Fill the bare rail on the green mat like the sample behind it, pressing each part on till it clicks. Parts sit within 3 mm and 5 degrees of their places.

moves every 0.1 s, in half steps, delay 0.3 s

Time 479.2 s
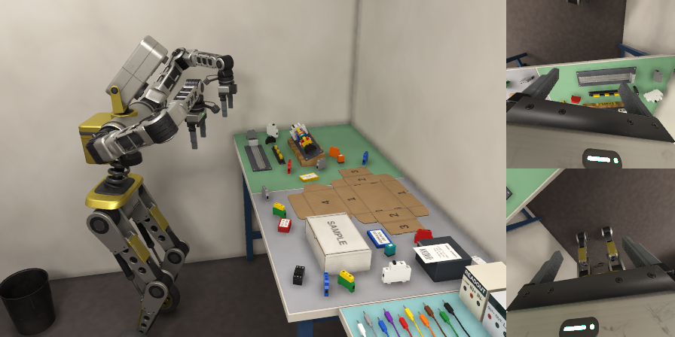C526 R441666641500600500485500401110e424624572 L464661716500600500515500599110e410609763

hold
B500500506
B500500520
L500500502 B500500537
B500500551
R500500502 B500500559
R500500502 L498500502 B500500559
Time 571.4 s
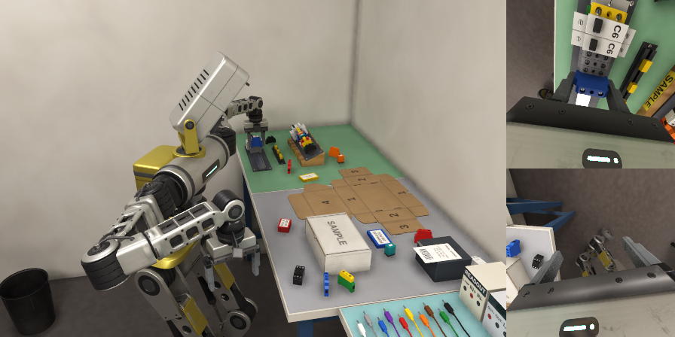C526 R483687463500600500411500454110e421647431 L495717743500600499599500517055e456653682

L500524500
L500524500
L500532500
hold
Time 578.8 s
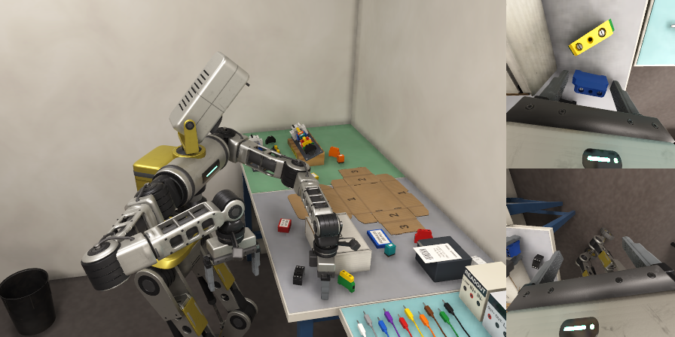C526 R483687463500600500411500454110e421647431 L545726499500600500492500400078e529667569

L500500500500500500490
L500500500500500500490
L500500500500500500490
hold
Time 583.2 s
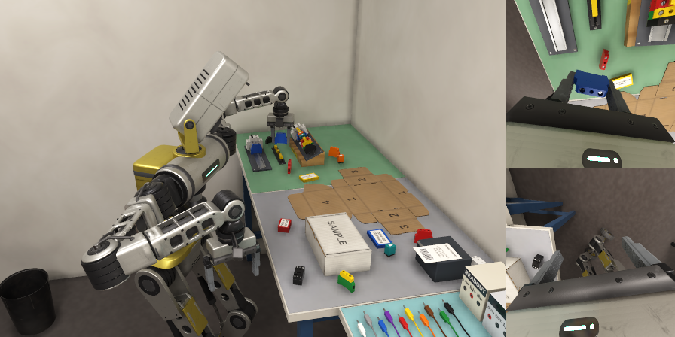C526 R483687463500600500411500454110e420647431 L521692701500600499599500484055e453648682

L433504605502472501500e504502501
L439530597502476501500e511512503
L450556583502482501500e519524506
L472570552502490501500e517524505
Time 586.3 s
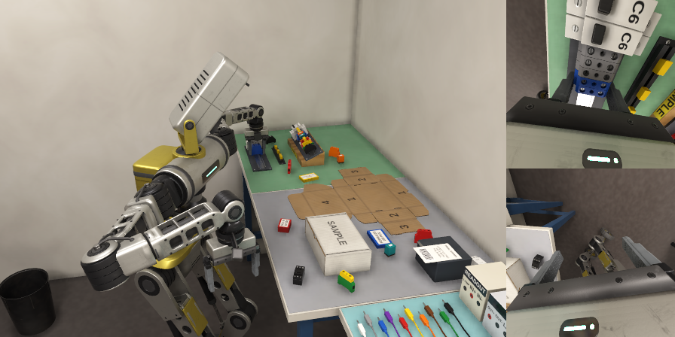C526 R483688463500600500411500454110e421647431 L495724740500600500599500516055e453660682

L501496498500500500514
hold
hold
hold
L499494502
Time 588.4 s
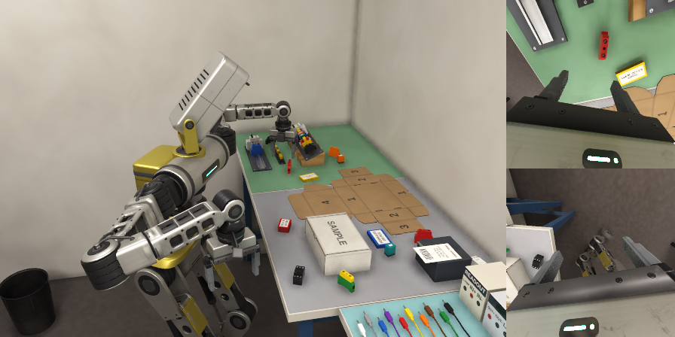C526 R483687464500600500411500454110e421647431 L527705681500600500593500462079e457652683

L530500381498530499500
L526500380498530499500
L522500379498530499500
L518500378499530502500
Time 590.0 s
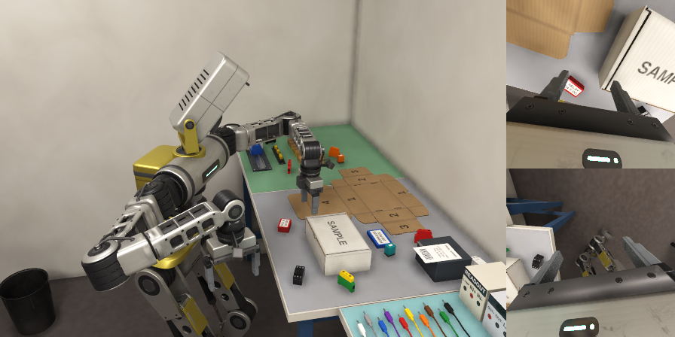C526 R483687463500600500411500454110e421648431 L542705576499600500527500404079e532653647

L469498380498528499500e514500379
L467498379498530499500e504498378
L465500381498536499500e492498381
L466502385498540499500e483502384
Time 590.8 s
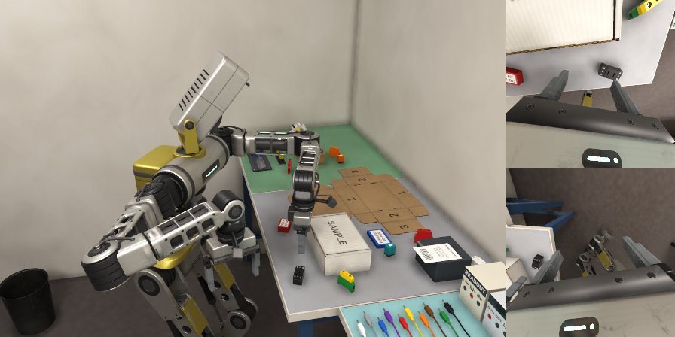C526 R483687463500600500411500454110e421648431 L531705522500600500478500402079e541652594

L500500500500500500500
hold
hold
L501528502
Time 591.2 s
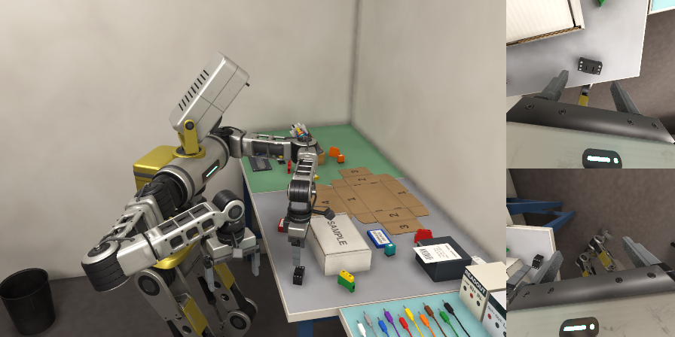C526 R483687464500600500411500454110e421648431 L528706512500600500475500403079e538653583

L501556502
L502568501
L500570500
L498562499
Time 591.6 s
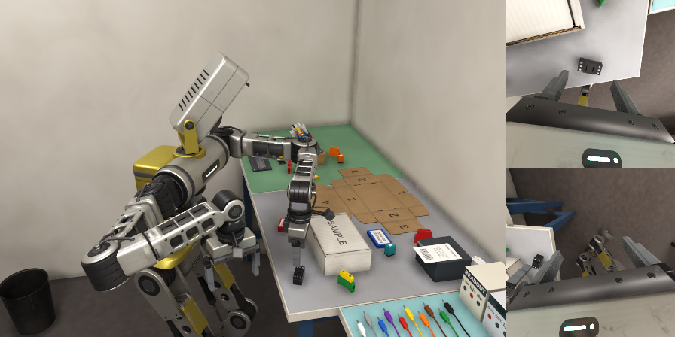C526 R483687463500600500411500454110e421648431 L528710512500600500475500403079e538656584

L500550500
L500526500
L500508500
hold
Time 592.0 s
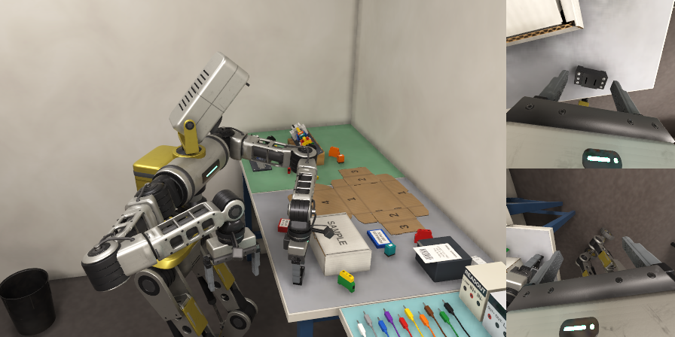C526 R483687463500600500411500454110e421648431 L528723512500600500475500403079e537662583

L500500500500500500460
L500500500500500500460
L500500500500500500460
L500500500500500500490
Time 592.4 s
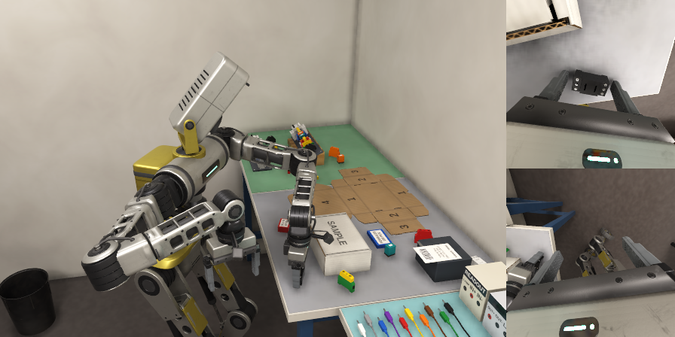C526 R483687463500600500411500454110e421648431 L528726512500600500475500403079e537664583

L500500500500500500490
L500500500500500500490
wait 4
L503460505
L504420514e511456518
L511406539e519444541
Re500500500 L520412567500496500500
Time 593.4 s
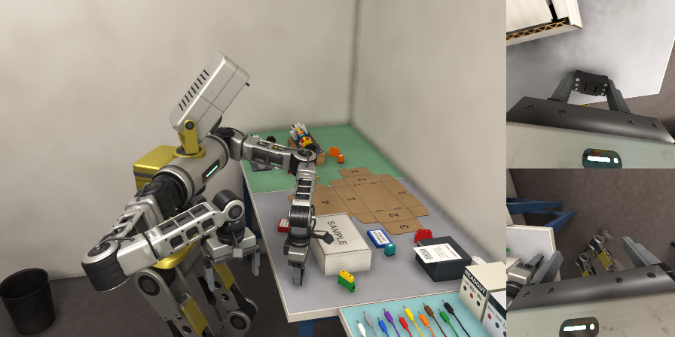C526 R483687463500600500411500454110e421648431 L528726512500600500475500403056e537664583

L529438592500478500500
L534466608502460501500
L534488617501460502500
L533496621499466502500
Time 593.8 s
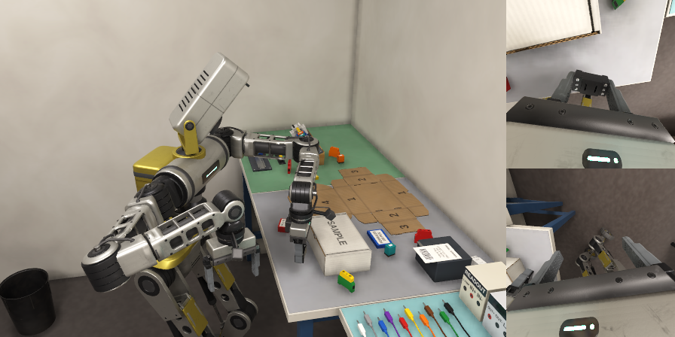C526 R483687463500600500411500454110e421648431 L530708520500600499476499403056e540653592

L530502622500470500500
L526502621502472501500
L522502621502470501500
L519500623502470501500
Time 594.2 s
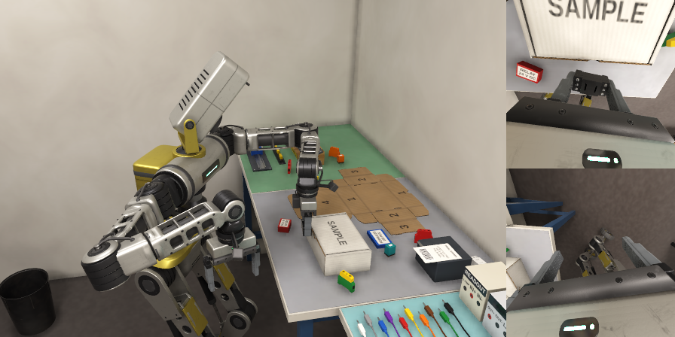C526 R483687463500600500411500454110e421648431 L537703546500600499504499400056e542652619

L517500622502470501500e441496612
L513500623502468501500e430496606
L507500623502468501500e417500600
L505500623500470500500e410502592
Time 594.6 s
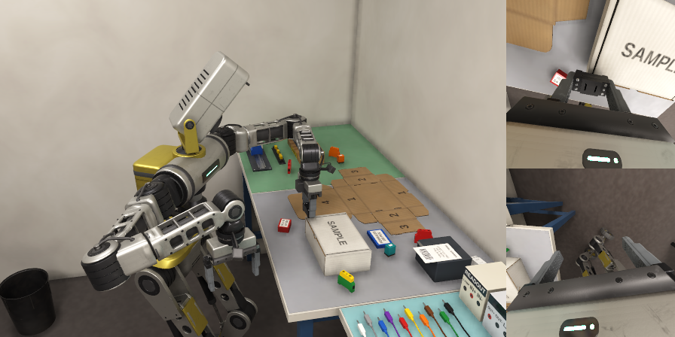C526 R483687464500600500411500454110e421647431 L542703576500600499529499404056e529653651

L503500622500470500500e402500581
L498500623502470501500
L492500623502472501500
L490500624502470501500
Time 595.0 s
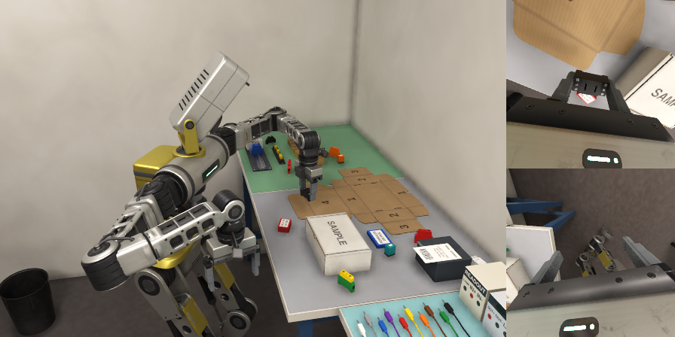C526 R483687463500600500411500454110e421648431 L543703604500600499551499414056e508653671

L486500623500470500500
L482500622500470500500e400502526
L478500621502470501500e409504516
L476500620502470501500e415504510
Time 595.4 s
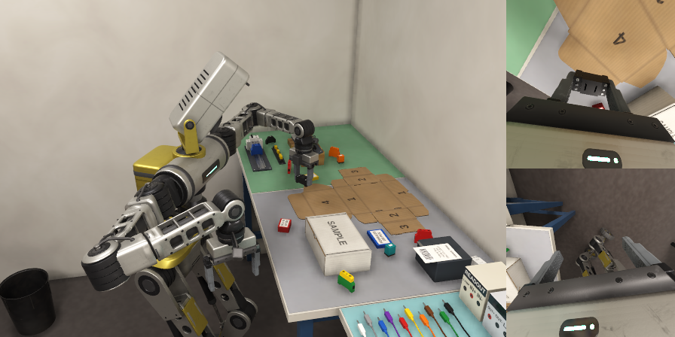C526 R483687463500600500411500454110e421648431 L540703631500600499569499428056e484652681

L472500619500470500500e422502503
L469502618500470500500e429502499
L465500617502468501500e439500496
L461500616502468501500e445500494
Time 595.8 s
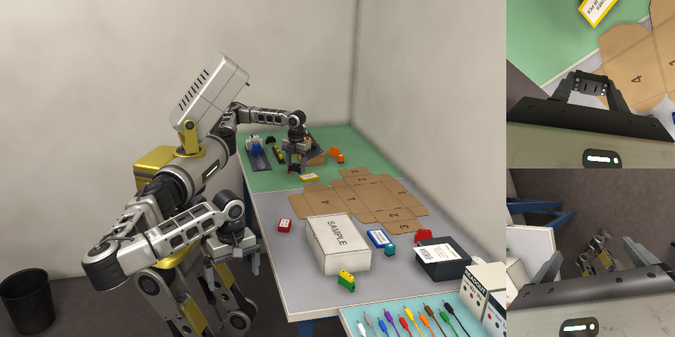C526 R483687463500600500411500454110e421648431 L535703655500600499582499443056e469653683

L456500616502470501500e452500494
L453500615502472501500
L449500612502472501500
L446500609502470501500
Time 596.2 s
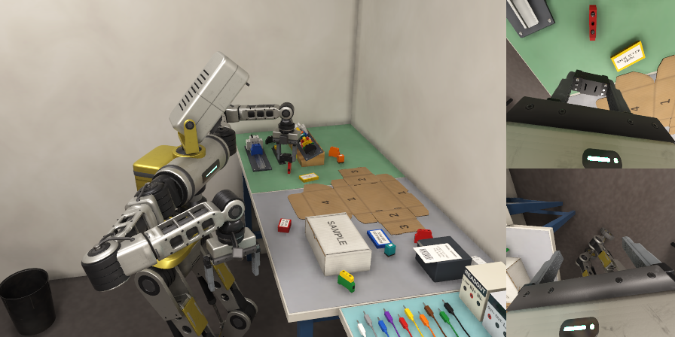C526 R483687463500600500411500454110e421648431 L527704681500600499594499465056e454653682

L444500609500468500500
L442500608500468500500e492506500
L440504607502464501500
L442510602502464501500
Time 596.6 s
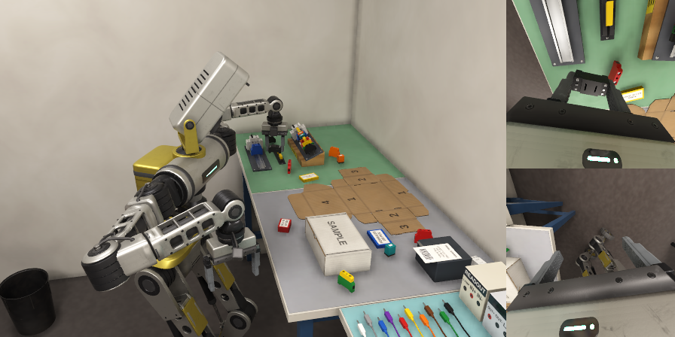C526 R483687463500600500411500454110e421648431 L513704709500600499599500490056e447652680

L455520580502478501500
L471528556
L487520529
hold
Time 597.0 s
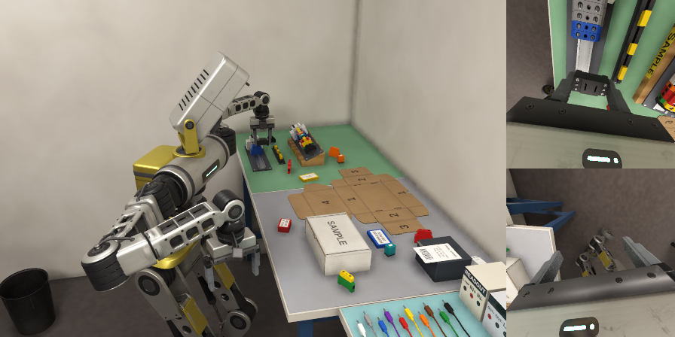C526 R483687463500600500411500454110e421648431 L499705731500600499599500515056e449653681

hold
hold
L498514499
L496528499502500499500
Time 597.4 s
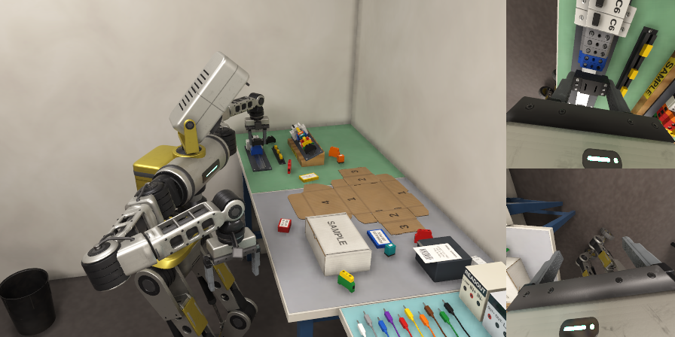C526 R483687463500600500411500454110e421648431 L496709736500600499599500516056e450654681

L496542501
L498548501
L499548502
L501540502
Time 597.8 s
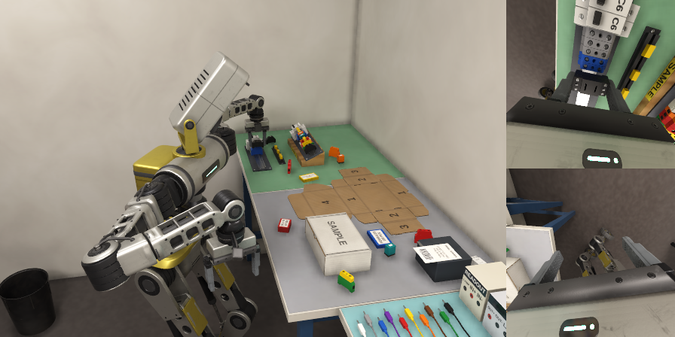C526 R483687463500600500411500454110e421648431 L496712736500600500599499516056e449655681

L499530502
L500524500
L500522500
L500530500
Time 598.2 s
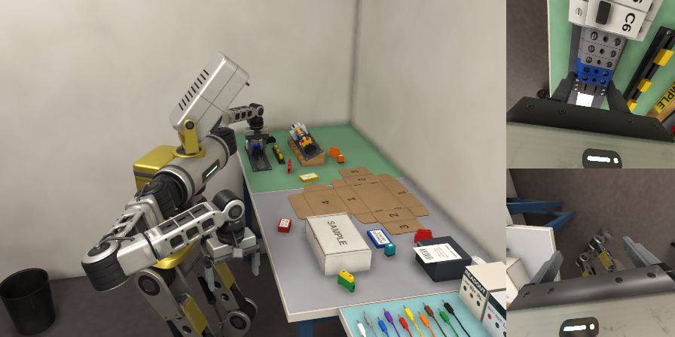C526 R483687464500600500411500454110e421648431 L496722737501600500599499516056e450659681

L500532500
hold
L499530502
hold
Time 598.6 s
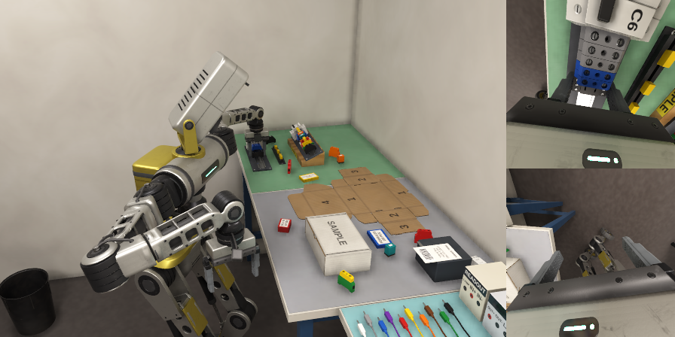C526 R483688463500600500411500454110e421648431 L496724737501600501599499516056e451660681

L499528502
L500514500
L500498500
L500496500
hold
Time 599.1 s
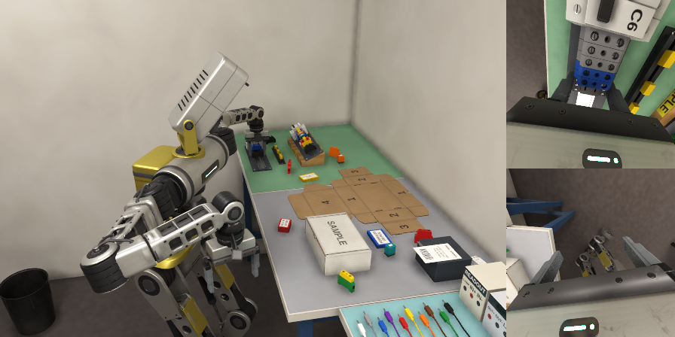C526 R483688463500600500411500454110e421648431 L496724737501600501599499516056e450660681

hold
hold
L500496500500500500514
hold
hold
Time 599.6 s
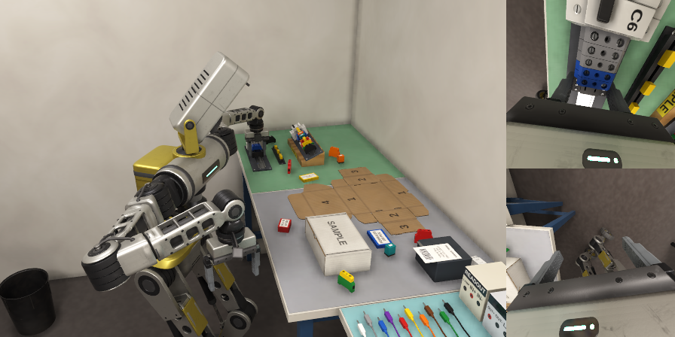C526 R483687464500600500411500454110e421648431 L496724737501600501599499516056e450660681

hold
L500478500
L501436498
L503404489
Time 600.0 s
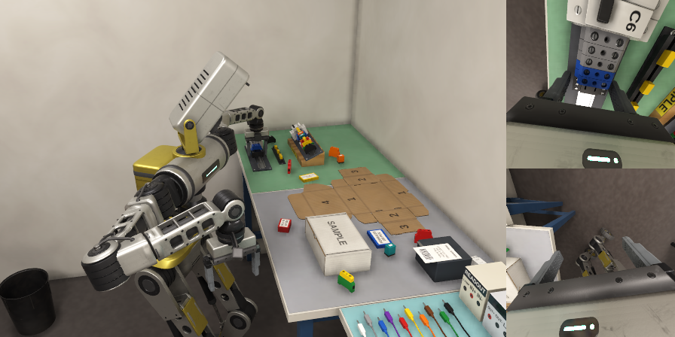C526 R483687463500600500411500454110e421648431 L496723737501600501599499516070e450660681

L507390471
L515402442498514501500
L525430409498538501500
L530462386499556502500
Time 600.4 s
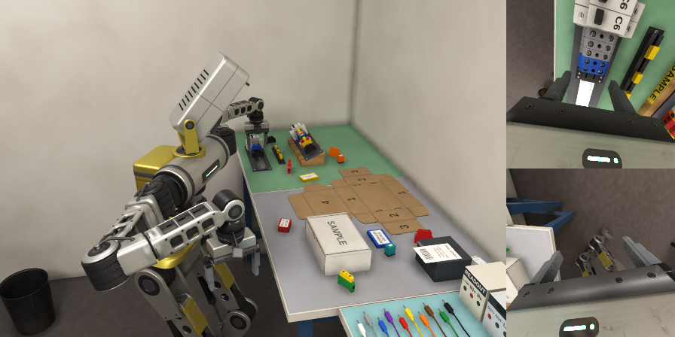C526 R483687463500600500411500454110e421648431 L496711736501600501599499516070e448654681

L531484376500562500500
L531498384498556499500e483512495
L525502403498544499500
L518502434498530501500
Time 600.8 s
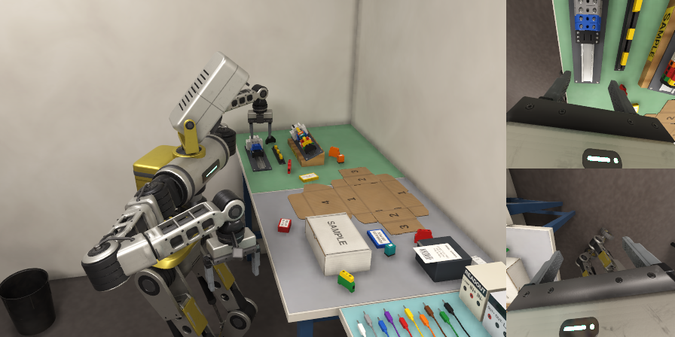C526 R483687463500600500411500454110e421648431 L501695718500600501600500491070e441648678

L507502469
hold
hold
hold
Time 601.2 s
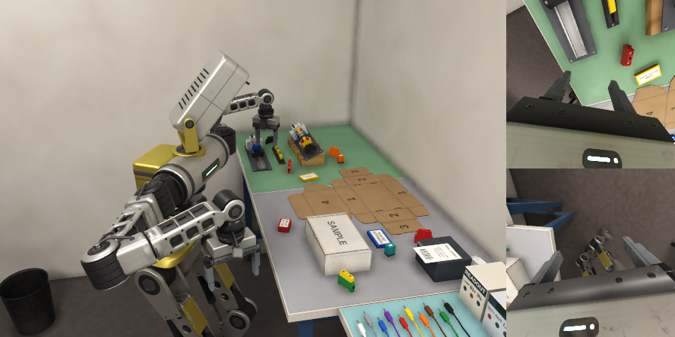C526 R483687463500600500411500454110e421647431 L507694698500600501591500459070e439650677

B501500497
B502500490
B504500481
L502500499 B507500470
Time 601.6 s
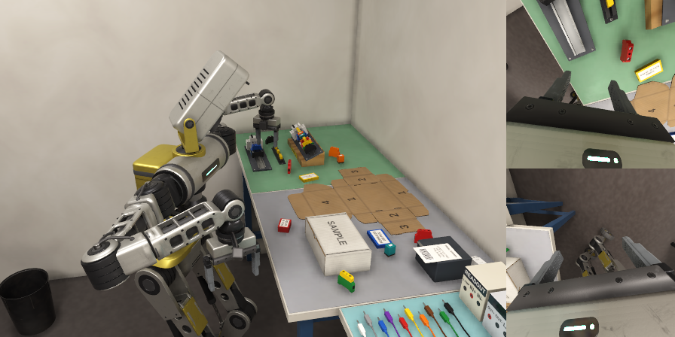C526 R483687463500600500411500454110e421647431 L507694697500600500591500458070e439650678

B510500460
B512499451
R498500500 B513499444
L500500498 B514499437
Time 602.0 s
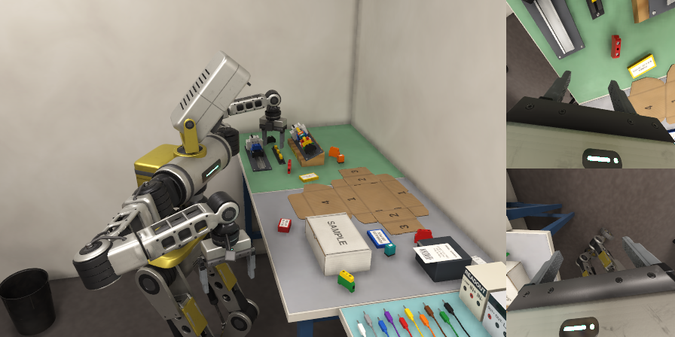C526 R479687460500600500409500459110e415647431 L517694692500600500588500453070e447650677

B516499431
B517499427
R500502498 B518499424
L500498500 B518499423
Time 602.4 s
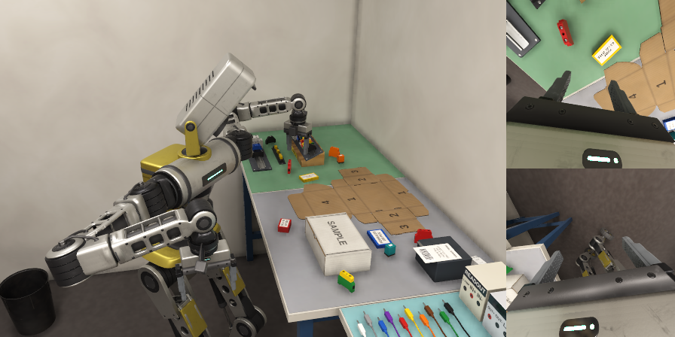C526 R464687451500600500402500478110e393647436 L547694670500600500577500436070e480650668

B518499423
B518498424
B517498427
B516499431
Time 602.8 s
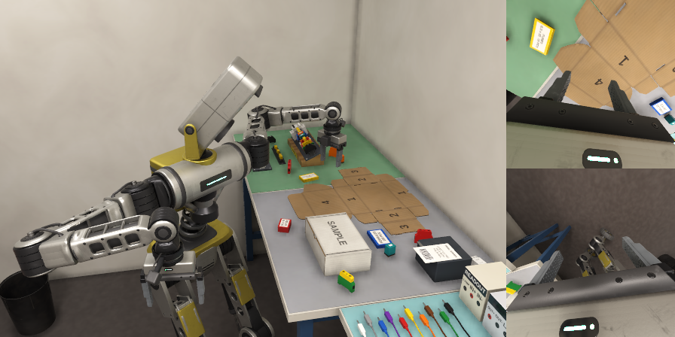C526 R445687444500600500400500501110e371647446 L577694637500600500560500420070e511650651

B514500436
B513499443
B512499450
L498500501 B510500459
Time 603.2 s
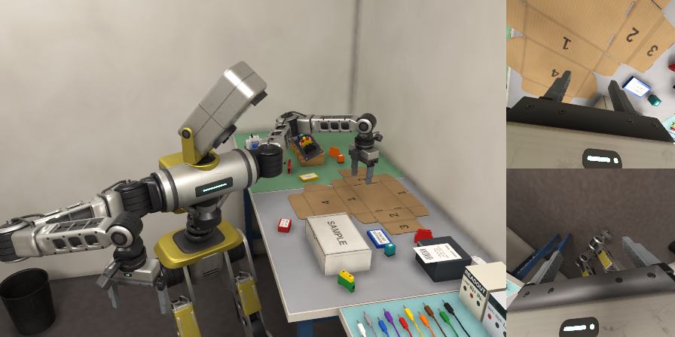C526 R427688441500600500402500521110e358647456 L595694605500600500543500410070e530650635

B507500469
R503498501 B505500479
L499500503 B502500489
L499500503 B500500491
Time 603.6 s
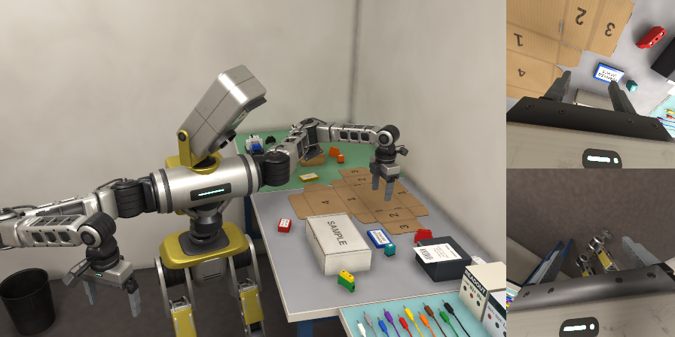C526 R412688442500600500407500537110e346647470 L605694575500600501527501404070e547650614

B500500481
B500500464
L501500494 B500500453
R498500501 B500500453
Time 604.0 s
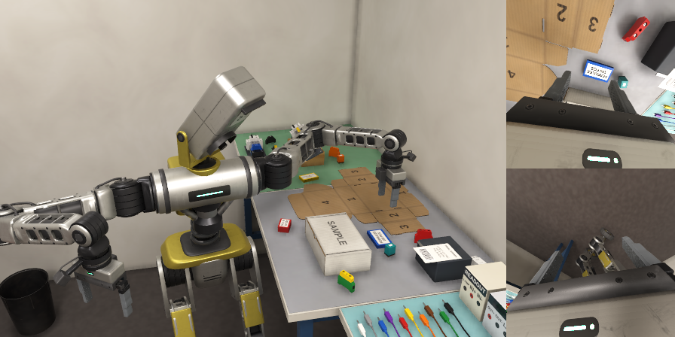C526 R409687443500600500409500541110e345647472 L607694570500600500524500403070e549650611

B500500465
R500500500 L500500503 B500500483
R501500499
L500500503
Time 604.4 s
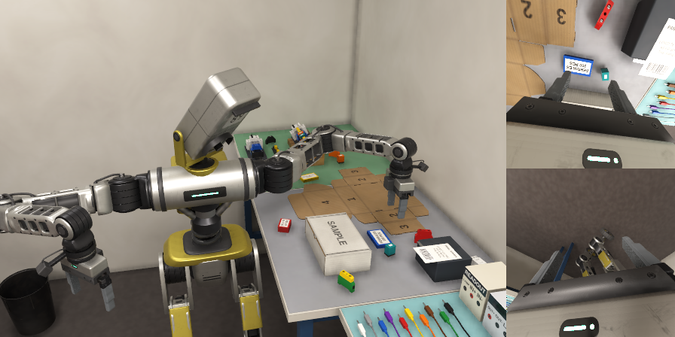C526 R397687450500600500415500552110e337647486 L609694550500600500511500401070e558650599

hold
hold
hold
L519500491500470500500
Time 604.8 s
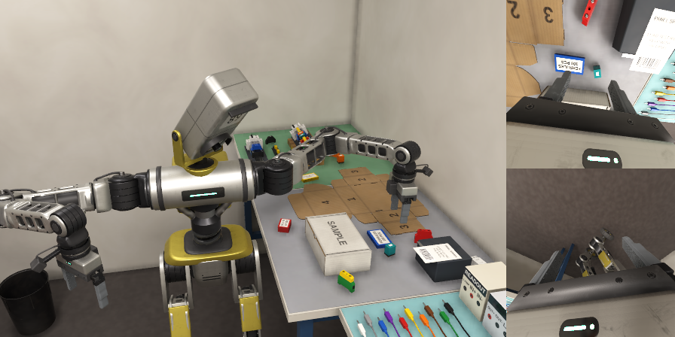C526 R395687452500600500416500554110e335647490 L610694546500600500508500400070e559650596

L536500480500438500504
L547500474500418500500
L552500470500408500500e541496459
L553500469500406500500e541502456
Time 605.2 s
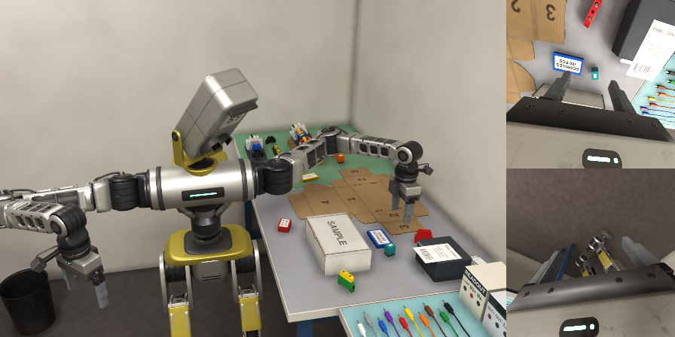C526 R395687452500600500416500554110e335647490 L612694545500600500524500403070e560649595

L555500470500406500500
L555500470500404500500
L555500467499404501500
L555500467494404503500
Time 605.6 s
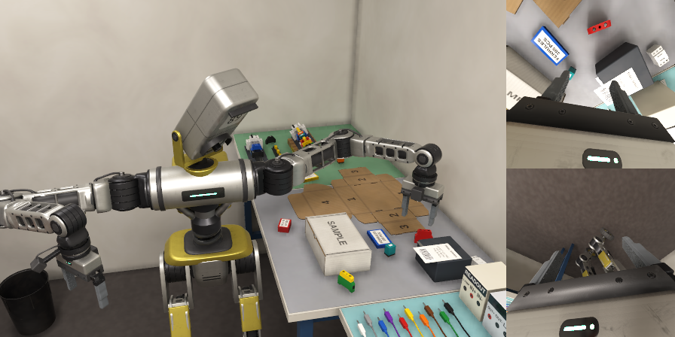C526 R395687452500600500416500554110e335647490 L625694538499600500586501448074e571648584

L555500467493406501500
L555500467492406500500
L553500469492404500500
L547500474493404498500
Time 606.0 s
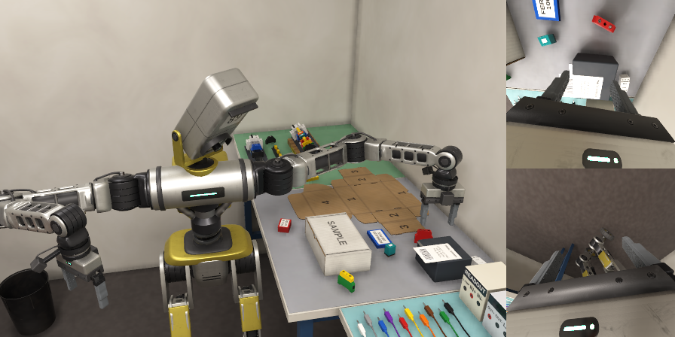C526 R395687452500600500416500554110e335647490 L636694532498600496599502510074e577648576

L539500480493404496500e510510479
L532502484492404494500
L530502485493406493500
L527502488496406493500
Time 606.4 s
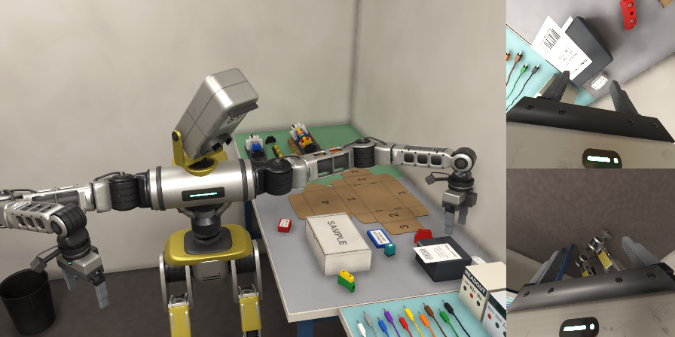C526 R395687452500600500416500554110e335647490 L647694526504599491567504574074e582648566

L531504487496408493500
L550514477496428493500
L566528468499452493500
L556546469500476494500
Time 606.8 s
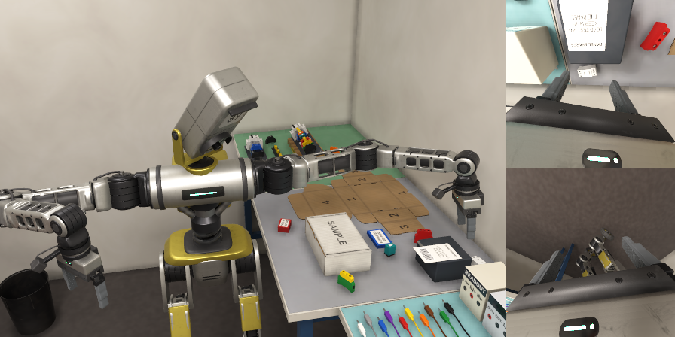C526 R395687452500600500416500554110e335647490 L654695523515599493502506600074e583649563

L536554480500492497500
L519534493
L506510497
hold
